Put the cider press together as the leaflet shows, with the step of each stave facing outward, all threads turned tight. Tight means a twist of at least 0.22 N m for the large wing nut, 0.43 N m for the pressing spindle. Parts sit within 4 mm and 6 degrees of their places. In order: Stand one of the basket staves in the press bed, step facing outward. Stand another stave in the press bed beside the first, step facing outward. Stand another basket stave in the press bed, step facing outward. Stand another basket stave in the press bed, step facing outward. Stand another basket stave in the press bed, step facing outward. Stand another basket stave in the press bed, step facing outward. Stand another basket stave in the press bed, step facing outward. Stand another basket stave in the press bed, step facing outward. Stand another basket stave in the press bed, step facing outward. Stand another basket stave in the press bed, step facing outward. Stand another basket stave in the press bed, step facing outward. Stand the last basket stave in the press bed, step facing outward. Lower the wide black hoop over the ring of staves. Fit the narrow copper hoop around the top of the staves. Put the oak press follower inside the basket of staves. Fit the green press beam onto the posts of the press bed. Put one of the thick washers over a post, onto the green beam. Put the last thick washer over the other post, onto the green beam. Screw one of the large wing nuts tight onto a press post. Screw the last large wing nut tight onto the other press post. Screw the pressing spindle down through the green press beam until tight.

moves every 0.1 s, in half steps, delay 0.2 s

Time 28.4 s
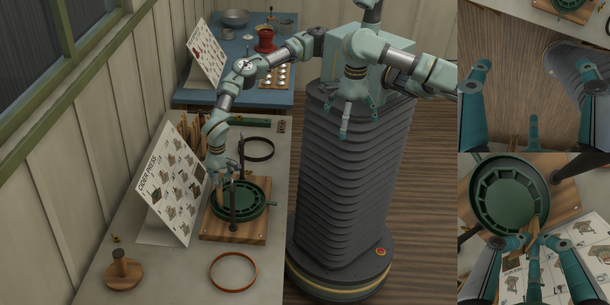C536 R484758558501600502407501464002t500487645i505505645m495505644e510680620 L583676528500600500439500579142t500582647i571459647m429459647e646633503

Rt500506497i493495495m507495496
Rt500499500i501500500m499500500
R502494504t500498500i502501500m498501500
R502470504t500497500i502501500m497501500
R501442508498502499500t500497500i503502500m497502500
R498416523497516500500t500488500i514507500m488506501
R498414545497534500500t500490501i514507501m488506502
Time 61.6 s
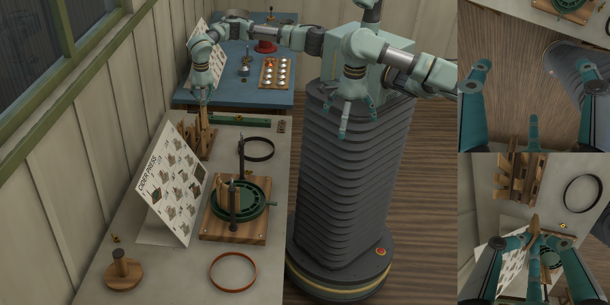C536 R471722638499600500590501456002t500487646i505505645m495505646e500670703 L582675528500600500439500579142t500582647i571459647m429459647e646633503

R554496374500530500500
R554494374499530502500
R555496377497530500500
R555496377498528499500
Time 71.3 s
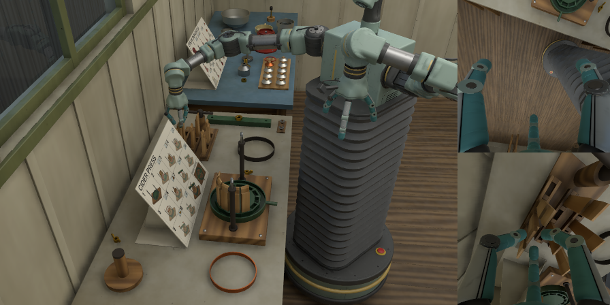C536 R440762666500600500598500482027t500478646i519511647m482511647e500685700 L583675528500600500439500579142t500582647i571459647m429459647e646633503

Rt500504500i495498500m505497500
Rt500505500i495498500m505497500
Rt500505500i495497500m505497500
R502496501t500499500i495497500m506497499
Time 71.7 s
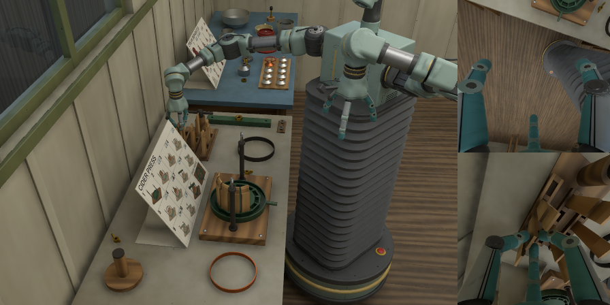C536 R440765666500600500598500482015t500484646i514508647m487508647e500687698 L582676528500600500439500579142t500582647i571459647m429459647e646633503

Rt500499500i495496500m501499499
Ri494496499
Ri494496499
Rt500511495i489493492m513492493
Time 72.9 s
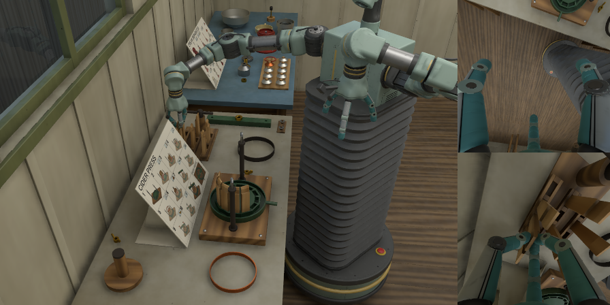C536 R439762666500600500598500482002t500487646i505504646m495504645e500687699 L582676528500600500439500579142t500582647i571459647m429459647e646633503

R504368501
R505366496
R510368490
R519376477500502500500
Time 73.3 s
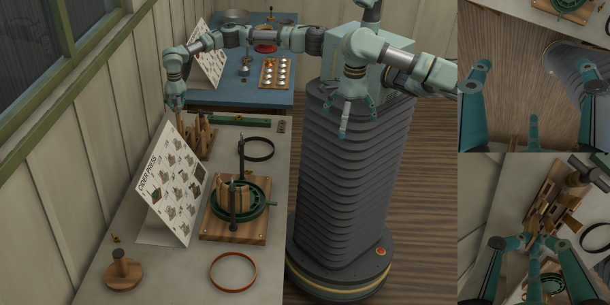C536 R440742666500600500598500482002t500487646i505504646m495504645e500677703 L583675528500600500439500579142t500582647i571459647m429459647e646633503

R538404449500506500500
R558438421501510498500
R570468400501512498500
R576484392501514498500
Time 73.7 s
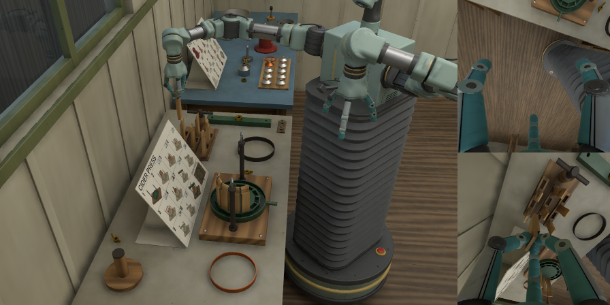C536 R443722660500600500598500480002t500487646i505504646m495504645e500667703 L582675528500600500439500579142t500582647i571459647m429459647e646633503

R577492390500514500500
R577494390500514500500
R576494392500514500500
R576494392498514499500
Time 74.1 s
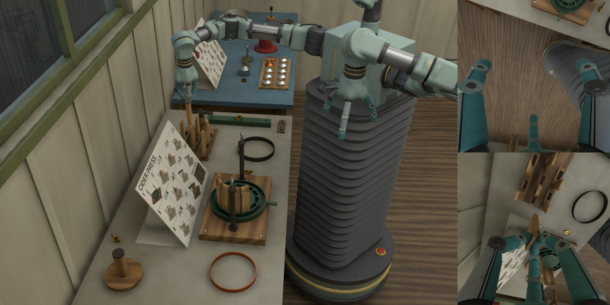C536 R456719641500600501596500472002t500487646i505504646m495504645e499666699 L582676528500600500439500579142t500582647i571459647m429459647e646633503

R576494392498514499500
R578494393498514499500
R578494393500514500500
R576494392500514500500
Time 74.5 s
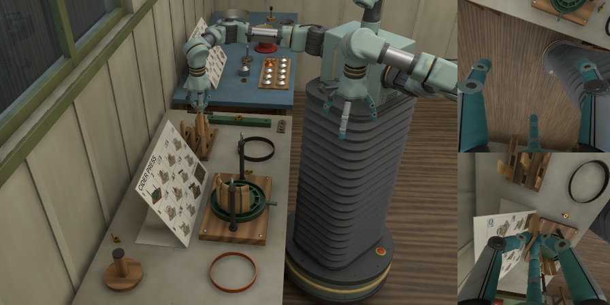C536 R469719622500600500593500463002t500487646i505504646m495504645e496667689 L583675528500600500439500579142t500582647i571459647m429459647e646633503

R576494392500512500500
R576494392498512499500
R577494395498514499500
R575494394498514499500
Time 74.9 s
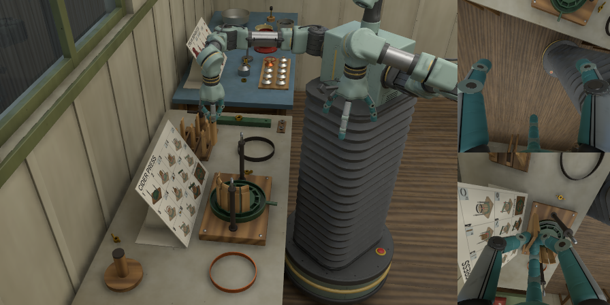C536 R482718603500600501590501456002t500487646i505504646m495504645e495667674 L583676528500600500439500579142t500582647i571459647m429459647e646633503

R575494394500514500500
R576494392500514500500
R577496395500514500500
R577496395499514502500
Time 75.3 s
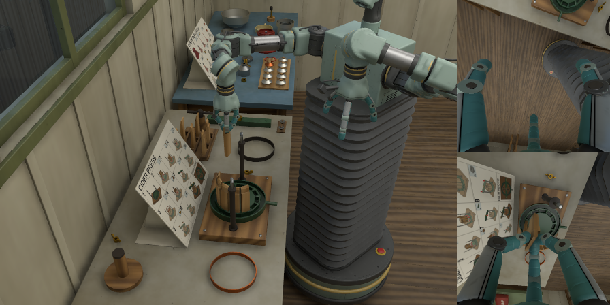C536 R495718584500600501586500448002t500487646i505504646m495504645e496668656 L583676528500600500439500579142t500582647i571459647m429459647e646633503

R575494394497514500500
R573496397497512500500
R564508413498510499500
R550522432500508500500
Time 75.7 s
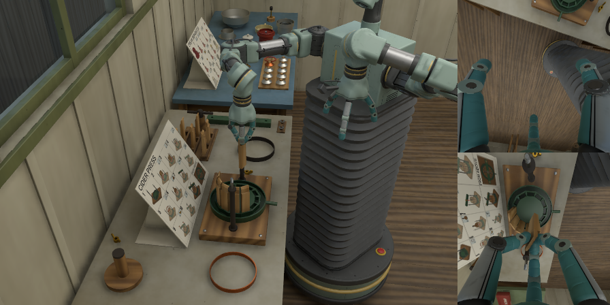C536 R508717564500600501581500441002t500487646i505504646m495504645e502668636 L583676528500600500439500579142t500582647i571459647m429459647e646633503

R529522462500506500500
hold
hold
hold
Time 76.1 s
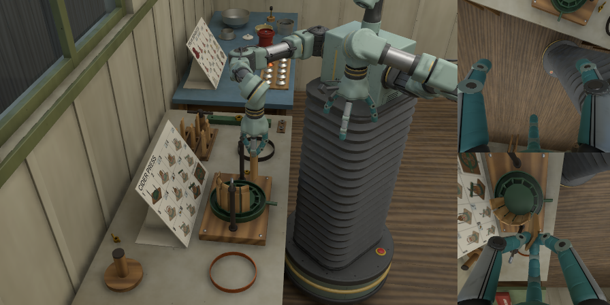C536 R516721553500600501578501437002t500487646i505504646m495504645e509670622 L583676528500600500439500579142t500582647i571459647m429459647e646633503

hold
hold
hold
hold
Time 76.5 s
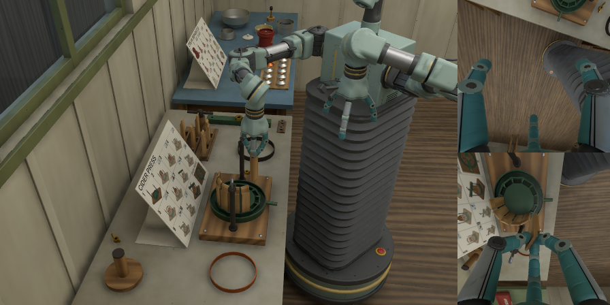C536 R516721553500600501578500437002t500487646i505504646m495504645e509670622 L583676528500600500439500579142t500582647i571459647m429459647e646633503

hold
R500498507
hold
hold
R499498504
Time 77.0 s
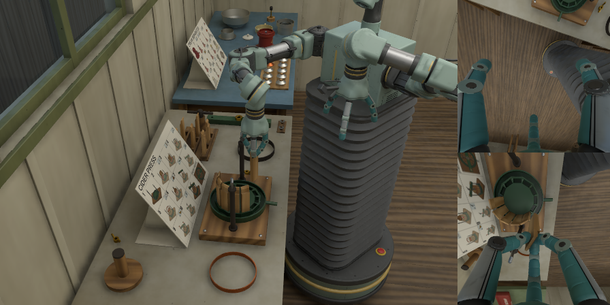C536 R516721553500600501578500437002t500487646i505504646m495504645e509670622 L583676528500600500439500579142t500582647i571459647m429459647e646633503

hold
hold
R500512503499502502500
R502528504500504503500
R502554504500504503500e503546495
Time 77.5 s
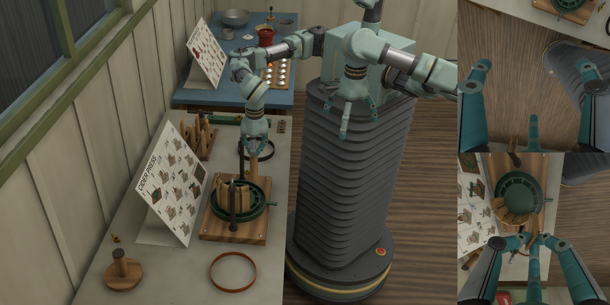C536 R516721553500600501578500437002t500487646i505504646m495504645e509670623 L583676528500600500439500579142t500582647i571459647m429459647e646633503

R502574504e504560498
R500590503499502502500e506574499
R500596503e507570500
R500588503e509564501
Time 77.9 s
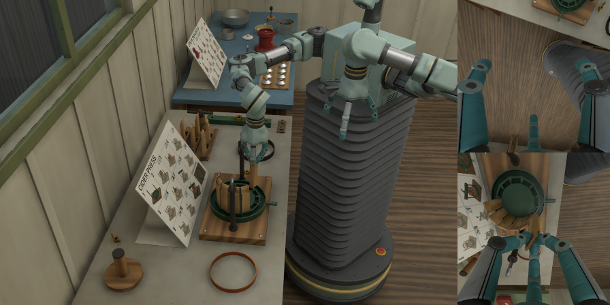C536 R516732553499600501577501436002t500487646i505504646m495504645e509677623 L583676528500600500439500579142t500582647i571459647m429459647e646633503

R502576504
R502556504
R502542504
R500534503
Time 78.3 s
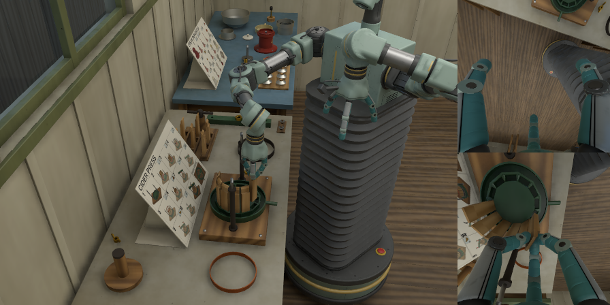C536 R516747553499600501576502435002t500487646i505504646m495504645e510688623 L583676528500600500439500579142t500582647i571459647m429459647e646633503

R500532503
R500534503
R500530503
R500520503
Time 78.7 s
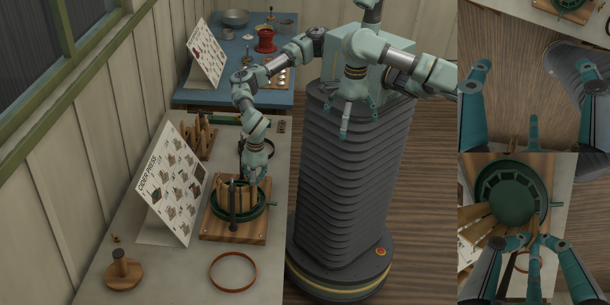C536 R516754553498600501576502435002t500487646i505504646m495504645e511693623 L583676528500600500439500579142t500582647i571459647m429459647e646633503

hold
hold
hold
R500500503t500513493i485491489m515490489
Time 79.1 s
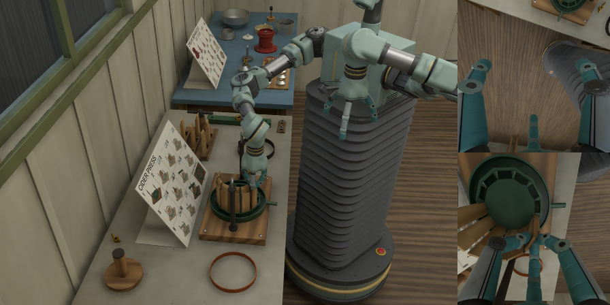C536 R516758553498600500576502435001t500487646i505504646m495504645e511696623 L583676528500600500439500579142t500582647i571459647m429459647e646633503

Rt500500499i499500500m501500500
Rt500499500i501501500m499501500
R501494506t500498500i502501500m498501500
R499468504t500497499i503501499m497501499
R498438506t500492500i510505500m491504500
R494406515500498500500t500487500i514507500m487507501
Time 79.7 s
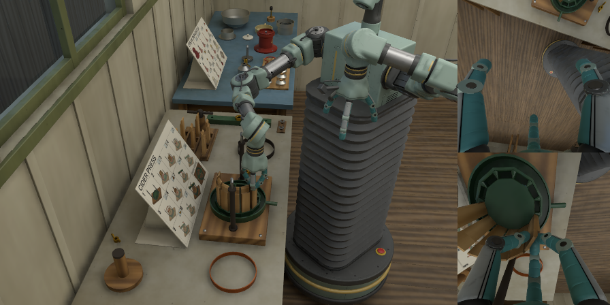C536 R516758553498600500576502435007t500484646i507505646m493506646e511696623 L583676528500600500439500579142t500582647i571459647m429459647e646633503

R487394532500494500500t500491501m488506501
R471396558500492500500t500498501i508504501
R456408579500488500500t500502500
R448416595501486498500i502501500m498501500
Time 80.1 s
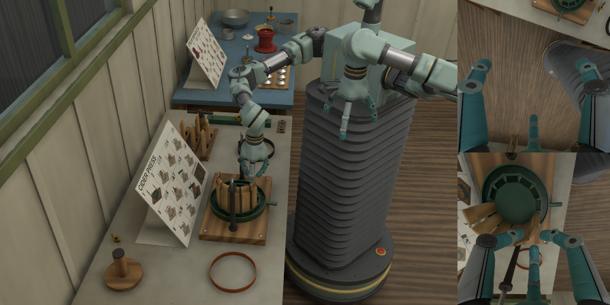C536 R515744555498600500577502436031t500472646i519511646m482511646e508687625 L583676528500600500439500579142t500582647i571459647m429459647e646633503

R446422601501486498500
R443428605501486498500
R444438607500486500500
R441454612500484500500
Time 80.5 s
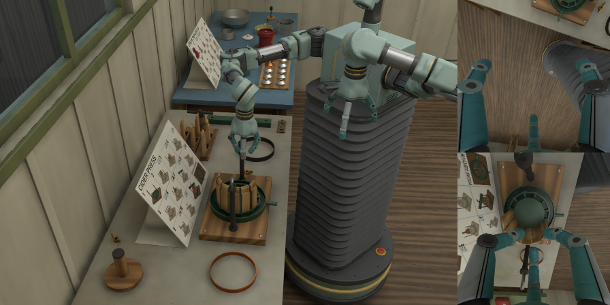C536 R506729570498600500582501442035t500474646i522513647m478513646e500676640 L583676528500600500439500579142t500582647i571459647m429459647e646633503

R438472615500484500500
R436494619501484498500
R436508619501486498500
R437524617501486498500
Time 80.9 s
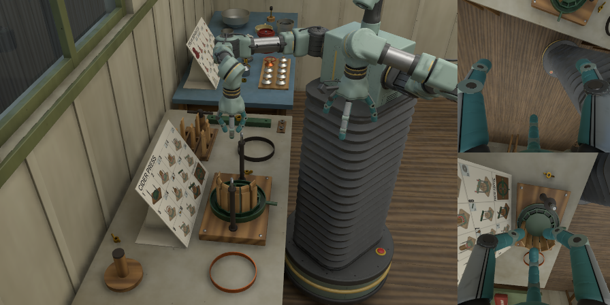C536 R496721589498600500587501450036t500474646i522513646m478513646e495670659 L583676528500600500439500579142t500582647i571459647m429459647e646633503

R437534614500486500500
R439542614500486500500
R441544612500486500500
R442546611500486500500
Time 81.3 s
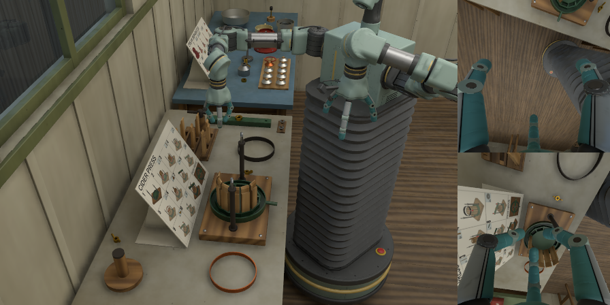C536 R484724609499600500591501458036t500474646i522513646m478513646e495671679 L583676528500600500439500579142t500582647i571459647m429459647e646633503

R440546609502484501500
R439546611502484501500
R439546611500486500500
R441546612500486500500
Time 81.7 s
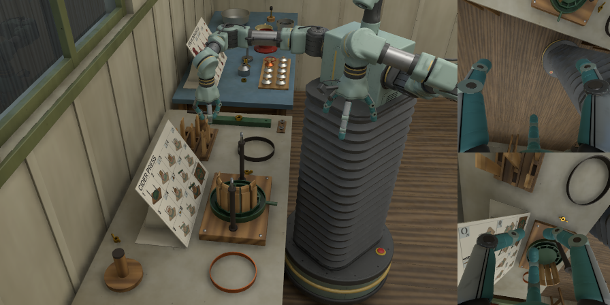C536 R473733629500600499594500466036t500474646i522513646m478513646e498674696 L583675528500600500439500579142t500582647i571459647m429459647e646633503

R442546611500486500500
R444552607502486501500
R448562598502488501500
R463574574500490500500
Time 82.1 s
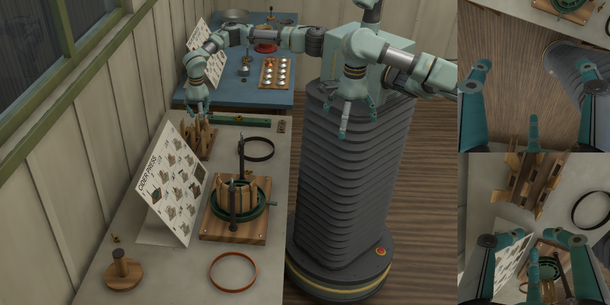C536 R462741648500600499597500475036t500474646i522513646m478513646e502677708 L583675528500600500439500579142t500582647i571459647m429459647e646633503

R478578545
R491558520
hold
hold
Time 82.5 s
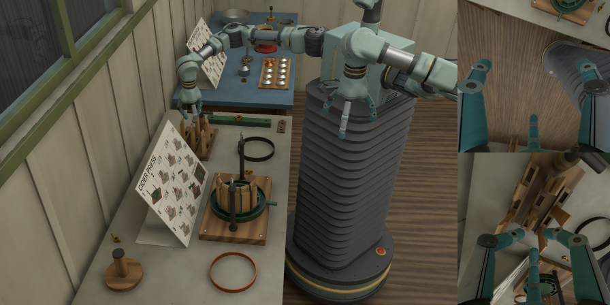C536 R455754663501600500598499482036t500474646i522513646m478513646e504681712 L583675528500600500439500579142t500582647i571459647m429459647e646633503

hold
hold
hold
hold
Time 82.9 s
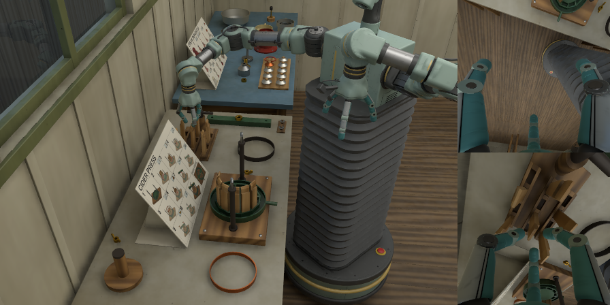C536 R454758664500600500598500482036t500474646i522513646m478513646e504683711 L582676528500600500439500579142t500582647i571459647m429459647e646633503

R504496498
R503496495
hold
hold
hold
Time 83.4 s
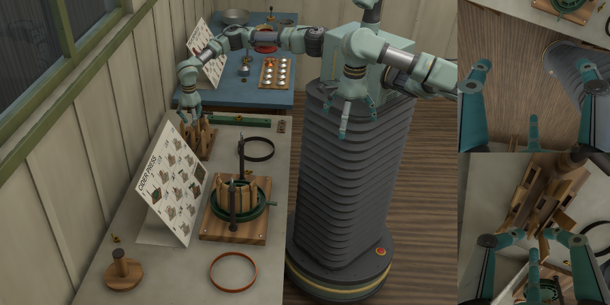C536 R454758663500600500598500482036t500474646i522513646m478513646e504683711 L582675528500600500439500579142t500582647i571459647m429459647e646633503

R504510501502500501500t500504500i497498500m503498500
R504526501t500505500i496498500
R504538501i496498500m504498500
R504536501t500505500i496498500m504498500
R504524498t500505500i496497500m504498500
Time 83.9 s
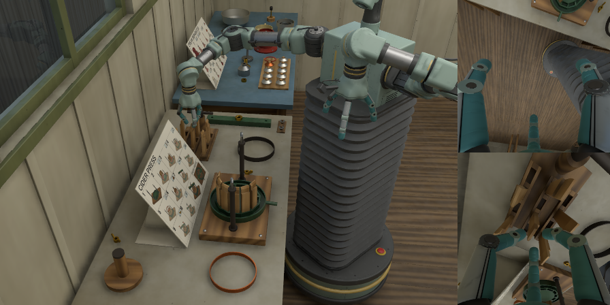C536 R454760663500600500598500482031t500478646i520512646m479512646e504684711 L583675528500600500439500579142t500582647i571459647m429459647e646633503

Rt500505500i496497500m504498500
Rt500505500i496497500m504497500
Rt500505500i496498500m504497500
Rt500505500i496498500m504497500
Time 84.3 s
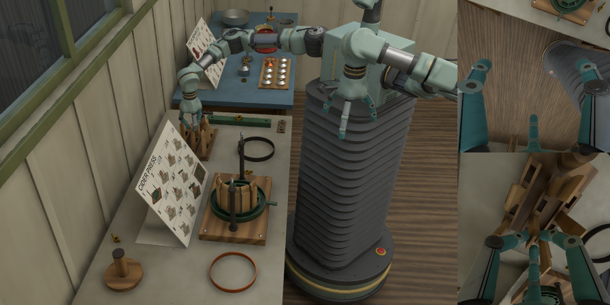C536 R454765663500600500598500482020t500483646i516509647m484510646e504686710 L582675528500600500439500579142t500582647i571459647m429459647e646633503

Rt500499500i495497500m502499500
Rt500505497i494496496m506496496
Rt500515491i483489488m517489488
Rt500524485i476485480m526484480
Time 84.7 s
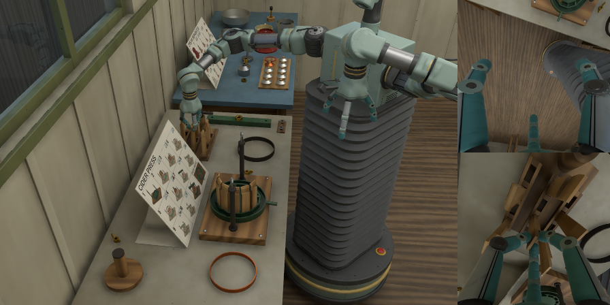C536 R454765663500600500598500482013t500487647i512508647m487508647e504686710 L583675528500600500439500579142t500582647i571459647m429459647e646633503

Rt500525484i478484481m522484482
Ri481484483m519485484
Rm518484485
Ri482483484m517484485
R502490501
R502462501
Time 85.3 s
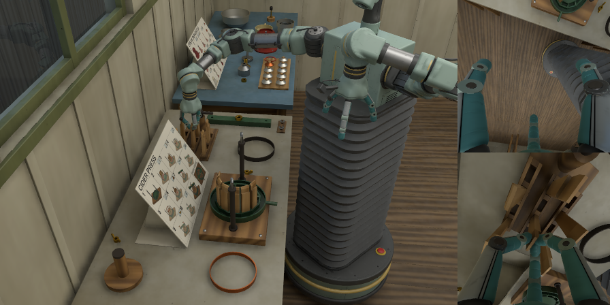C536 R454765663500600500598500482003t500488645i506506643m495506643e504686710 L583675528500600500439500579142t500582647i571459647m429459647e646633503

R503428500i482482484m516483485
R503392500
R504374498500498500500
R503366500i483482484
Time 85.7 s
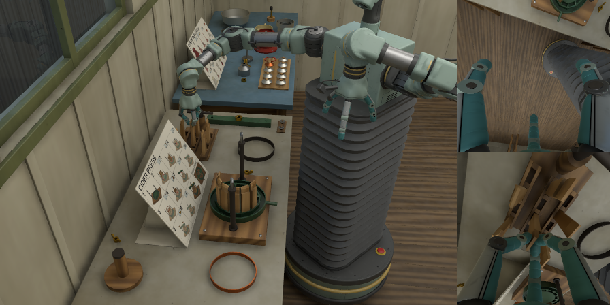C536 R454758663500600500598500482002t500488645i505506643m494506643e504684711 L582675528500600500439500579142t500582647i571459647m429459647e646633503

R506366495
R516374477i484482484m515482486
R529388452
R545418422
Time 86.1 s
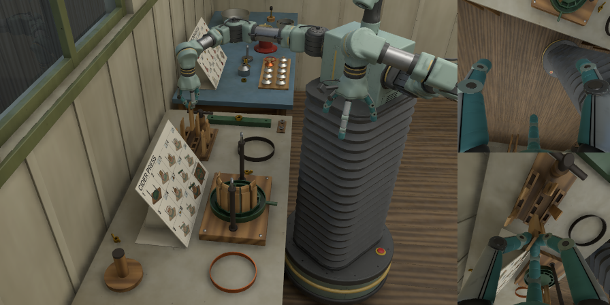C536 R455735663500600500598500482002t500488645i505505643m494506643e504676713 L583675528500600500439500579142t500582647i571459647m429459647e646633503

R556450400t500525484i485481485m514482486
R562476387
R566488382
R567492384500498500500
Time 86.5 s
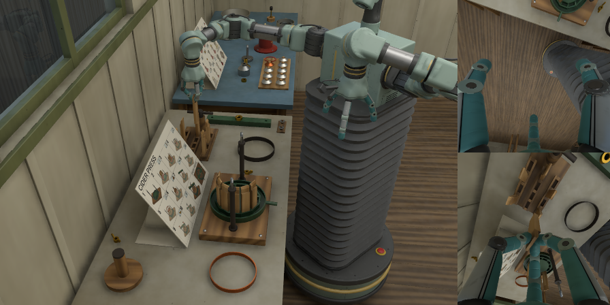C536 R462722649499600500598501482002t500488646i506505643m494505643e502670709 L583675528500600500439500579142t500582647i571459647m429459647e646633503

R567492384t500525483i486481485m513482487
R567492384
R566492382
R566492382t500526483i487480486m512482488
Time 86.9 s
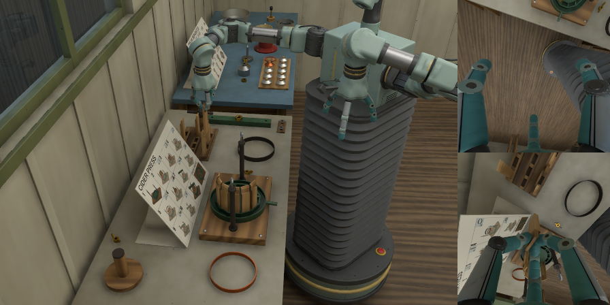C536 R473721628499600501599501483002t500488646i506505643m494505643e498669696 L583676528500600500439500579142t500582647i571459647m429459647e646633503

R566492385
R568492386
R569492387500498500500i488480486m511481488
R574494388
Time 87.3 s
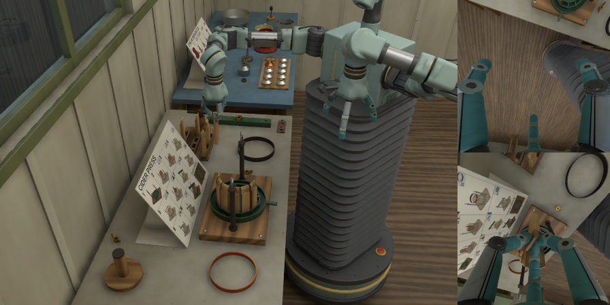C536 R484720607499600501599501483002t500488646i506505643m494505643e495670679 L583676528500600500439500579142t500582647i571459647m429459647e646633503

R577496390
R582498394
R586500399t500526482i489480487m510481489
R588502403
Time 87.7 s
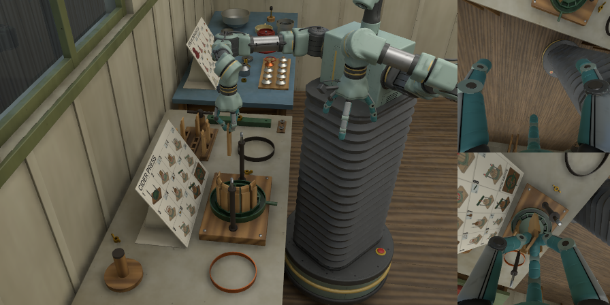C536 R497720587499600501599501484002t500488646i506505643m494505643e495669659 L583676528500600500439500579142t500582647i571459647m429459647e646633503

R588502406
R583502414t500527482i490480487m509481489
R573500427497498500500
R547500455
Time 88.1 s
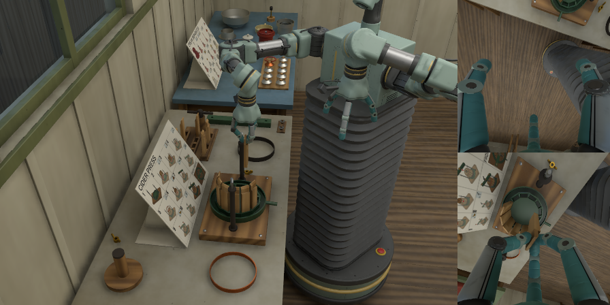C536 R512720570499600501599501484002t500488646i506505644m494505643e500670640 L583676528500600500439500579142t500582647i571459647m429459647e646633503

R524498480m508481490
hold
hold
hold
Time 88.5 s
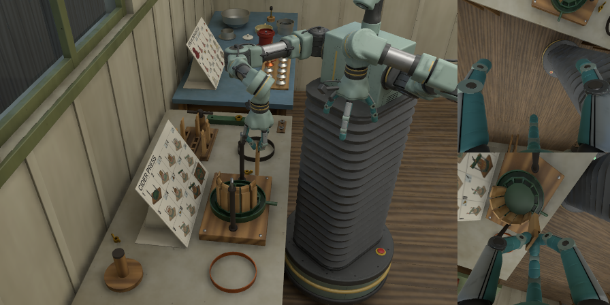C536 R520721561499600501599501485002t500488646i506505644m494505643e505670629 L583676528500600500439500579142t500582647i571459647m429459647e646633503

hold
hold
R499498504
hold
